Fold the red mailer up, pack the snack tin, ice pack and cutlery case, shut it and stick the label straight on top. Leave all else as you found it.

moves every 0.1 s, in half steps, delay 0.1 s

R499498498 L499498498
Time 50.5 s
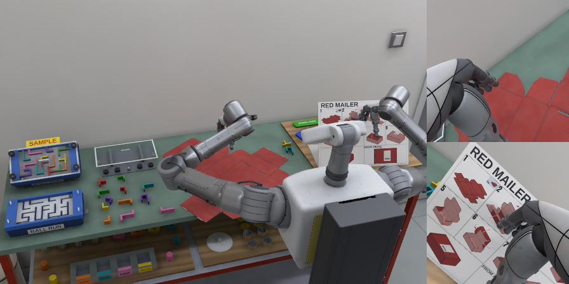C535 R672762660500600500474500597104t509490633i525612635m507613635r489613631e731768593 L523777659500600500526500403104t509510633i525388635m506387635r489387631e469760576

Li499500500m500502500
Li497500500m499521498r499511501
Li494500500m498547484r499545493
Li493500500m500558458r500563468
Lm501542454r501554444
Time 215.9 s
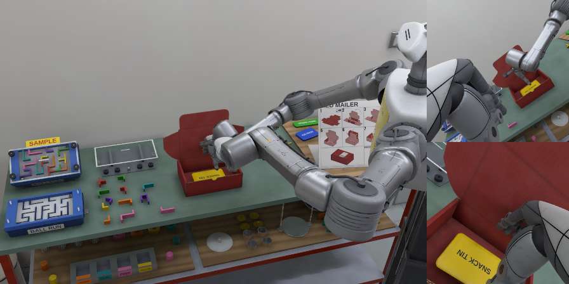C535 R504782631499600500467500594102t509492634i525610636m506610635r488610631e593726647 L515709522494597525522526406000t522453587i519448634m507453580r489457571e575653417

R550412508499460498500t501504500i500496500m500496500e532466576
R551416510499462498500t500501500i499500500m500499500e533464572
R551416510499462498500t500507501i499496501m500498500r500499500e534460567
R550416508499460498500t500502500i500499500m500499500e535456563
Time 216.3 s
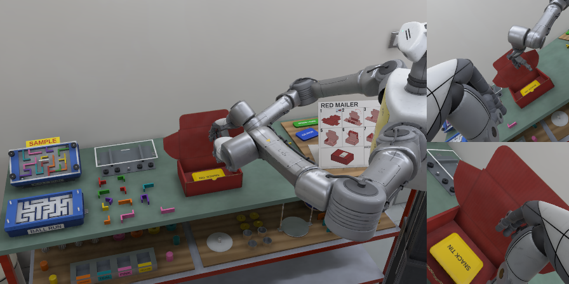C535 R513763631499600500442499582092t510496634i525605636m506605635r488605631e600719664 L515709522494597525522526406000t522453587i519448634m507453580r489457571e575653417

R548416509499460498500t500505501i500498500m500499500e538454560
R549420511499462498500t500498499i500502499e539454555
R548432513499462498500e543454554
R544446516499460498500i500501500
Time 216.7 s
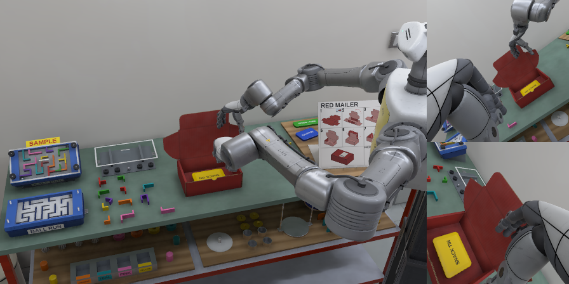C535 R524746633499600500421499561087t510500635i525603636m506604635r488605631e609709678 L515709521494597525522526406000t522453587i519448634m507453580r489457571e575652417

R541458519499460498500
R539472520498460499500
R538482522498462501500
R536490525500462500500
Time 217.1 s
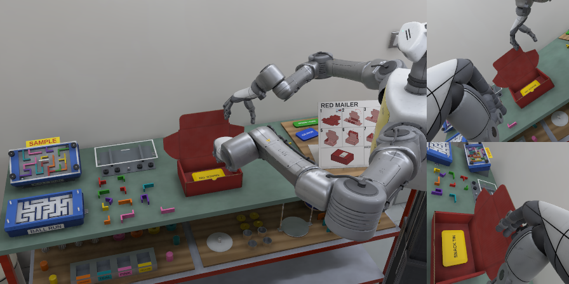C535 R532737637500600500406500535090t510498633i525604636m506604635r488605631e621701689 L515709522494597525522526406000t522453587i519448634m507453580r489457571e575653417

R535498527500462500500
R533504526498462501500
R533508526498462501500
R531512528499462498500
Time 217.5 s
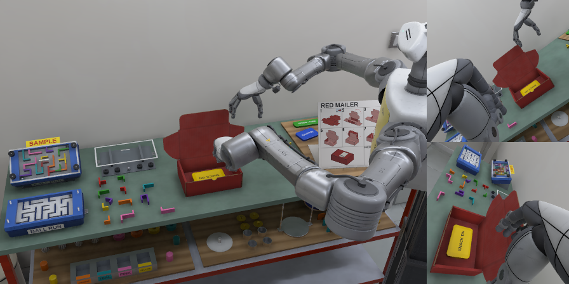C535 R539736642499600500400499506090t510498633i525604636m506604635r488605631e635696696 L515709522494597525522526406000t522453587i519448634m507453580r489457571e575653417

R532514530499462498500
R529516529498462501500
R529518529498462501500
R531518528500462500500
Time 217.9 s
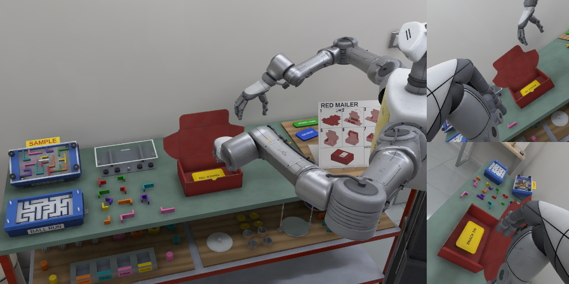C535 R546739648500600500403500477090t510498633i525604636m506604635r488605631e647690700 L515709522494597525522526406000t522453587i519448634m507453580r489457571e575653417

R531518528500462500500
R531518528500462500500
R531518528500462500500
R532520530500462500500
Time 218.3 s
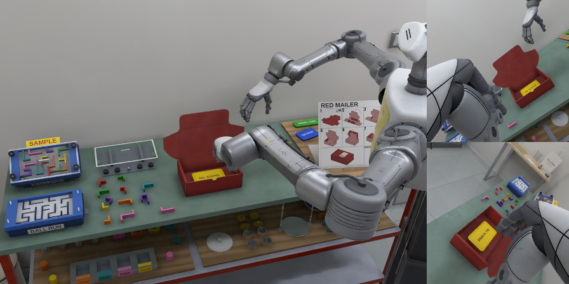C535 R552744654500600500414500449090t510498633i525604636m506604635r488605631e654683702 L515709522494597525522526406000t522453587i519448634m507453580r489457571e575653417

R534522532500462500500
R537522535501462498500
R539524534501462498500
R544528535500460500500
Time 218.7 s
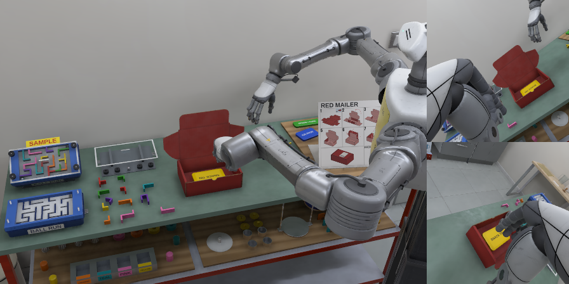C535 R559749662500600500432500427090t510498633i525604636m506604635r488605631e658680702 L515709522494597525522526406000t522453587i519448634m507453580r489457571e575653417

R549532540500460500500
R553536545500462500500
R561544551501462498500e508512500
R571552557501462498500e508508500
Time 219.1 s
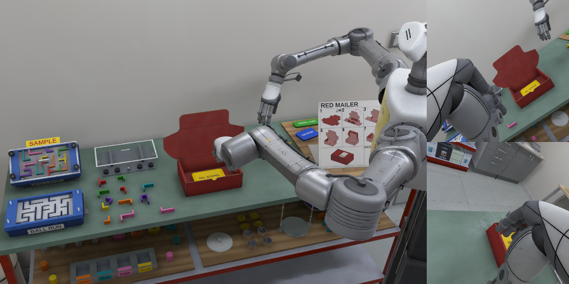C535 R569756671499600499456499410090t510498633i525604636m506604635r488605631e661682702 L515709522494597525522526406000t522453587i519448634m507453580r489457571e575653417

R574554560501464498500e510516499
R576556561502464499500e512522499
R576556561502464499500e512522499
R576556559501464498500e508522498
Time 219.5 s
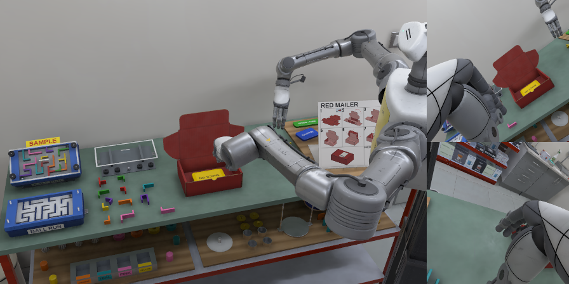C535 R584768684499600499482499402090t510498633i525604636m506604635r488605631e665684702 L515709522494597525522526406000t522453587i519448634m507453580r489457571e575653417

R576556559501464498500e503526497
R574556562501464498500e499528496
R575556564503464497500
R569552559504466499500
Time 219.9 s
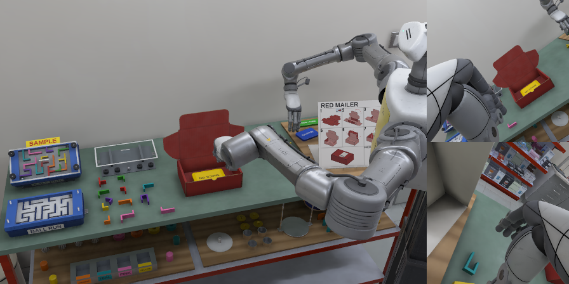C535 R600780697499600499509499400090t510498633i525604636m506604635r488605631e667688702 L515709522494597525522526406000t522453587i519448634m507453580r489457571e575653417

R544532535502478499500
R515510510
hold
R501498498
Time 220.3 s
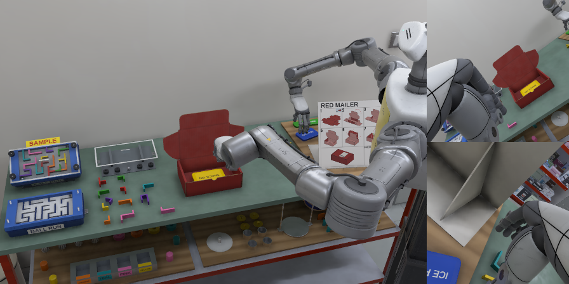C535 R610788705499600499525499403090t510498633i525604636m506604635r488605631e667692701 L515709522494597525522526406000t522453587i519448634m507453580r489457571e575653417

hold
hold
hold
R499498498
hold
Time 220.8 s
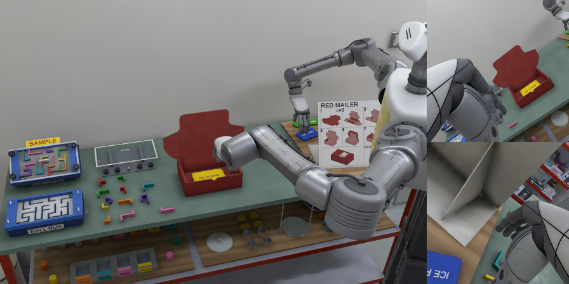C535 R610788705500600500525500403090t510498633i525604636m506604635r488605631e667692701 L515709522494597525522526406000t522453587i519448634m507453580r489457571e575653417

R501498498
hold
hold
R528520523500486500500
R552542549500474500500
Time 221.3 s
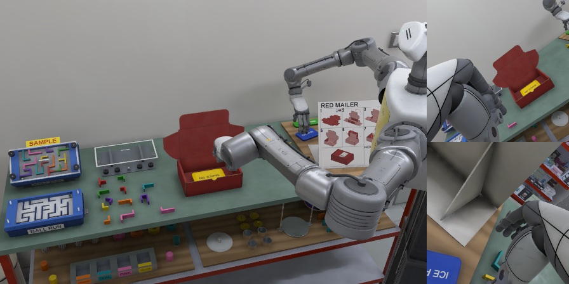C535 R610788706499600500527500404090t510498633i525604636m506604635r488605631e667692701 L515709522494597525522526406000t522453587i519448634m507453580r489457571e575653417

R560550557502470499500
R560550556502470499500
R548550544502474499500
R534552530502482499500
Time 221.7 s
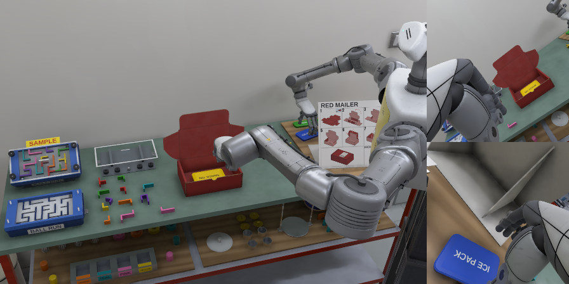C535 R622800718500600499547499412090t510498633i525604636m506604635r488605631e666699700 L515709522494597525522526406000t522453587i519448634m507453580r489457571e575653417

R518550513e476536488
R507544502
R502526499502498499500
R501508498
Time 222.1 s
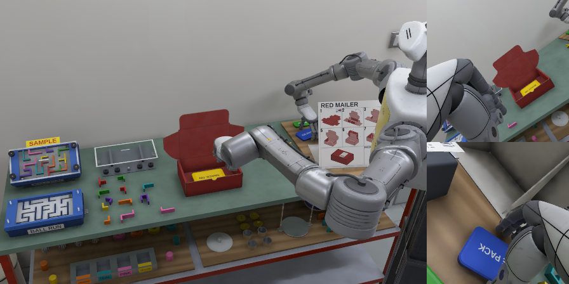C535 R625810721500600499552499415090t510498633i525604636m506604635r488605631e662707697 L515709522494597525522526406000t522453587i519448634m507453580r489457571e575652417

hold
Rt500503500m500498500r500498500
Rt501506500i500496499m500495500r500495500
Rt501509500i500493499m500492500r500491500
Rt502510500i500490500m500488500r500490500
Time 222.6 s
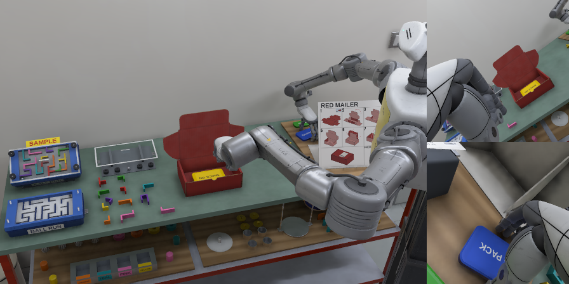C535 R625810721500600499552499415086t510501634i525603636m506604635r488603631e661708697 L515709522494597525522526406000t522453587i519448634m507453580r489457571e575652417

Rt502511500i500490500m500488500r500489500
Rt500500501i500494500m500489500r500495500
Rt499497500i500495500m500495500r500495500
Ri500501500m500495500r500501500
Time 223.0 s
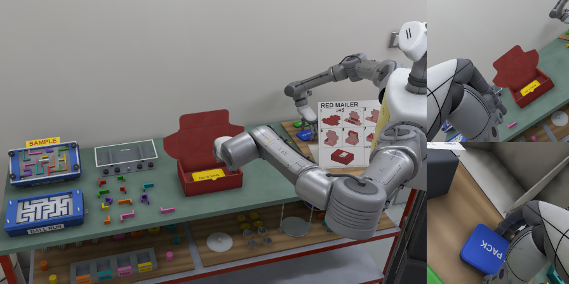C535 R625810721500600499553499415067t512509634i524592635m506593635r489592631e661708697 L515709522494597525522526406000t522453587i519448634m507453580r489457571e575652417

Rt500506500i500498500m501500500r500499500
Rt501513500i500495500m500498500r500498500
Rt501520499i500490500m500496500
Rt501518499m500495500
Rt501518498i499489499m500493499r500497500
Rt501518498
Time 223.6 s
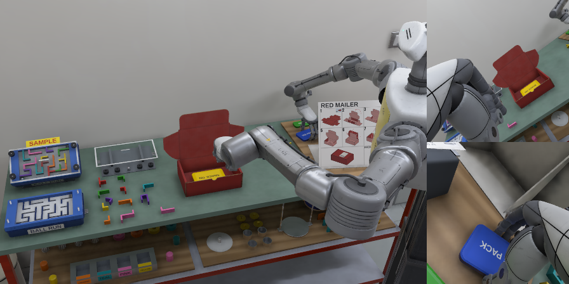C535 R625810721500600499553499415064t512510634i525590635m507591635r489591631e661708697 L515709522494597525522526406000t522453587i519448634m507453580r489457571e575652417

Rt501518498
Rt501518498
Rt501518499
Rt500518499
Rt500518499
Rt500518499
Rt500518498
R501492498t500518498
R501462498t500518498
R499432496500504500500t500519499
R486420479500516500500t500519499
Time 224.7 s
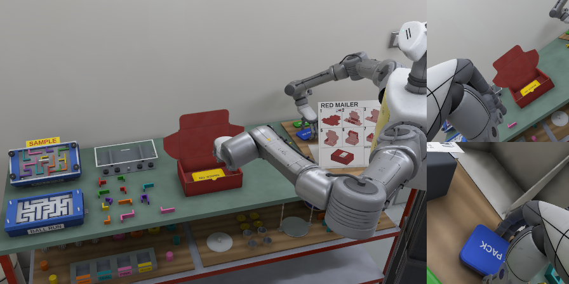C535 R625807721500600500553500415064t512509634i524590635m507590635r489590631e663706698 L515709522494597525522526406000t522453587i519448634m507453580r489457571e575653417

R472424460501530502500t500519499
R462434449500536500500t500519498
R454442441498538501500t500519498e510458507
R445446433498536501500t500519498e506462507
